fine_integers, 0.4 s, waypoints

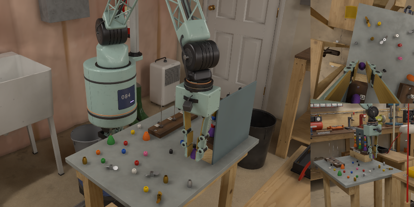R 813 -297 73, 1 0 -100, -100 -8 -1, 29. Camera 1332 -1043 682, -62 66 -43, 73 69 1
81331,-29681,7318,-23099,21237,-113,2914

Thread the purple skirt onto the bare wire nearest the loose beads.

75479,-27345,14837,-22796,21597,-8,2448
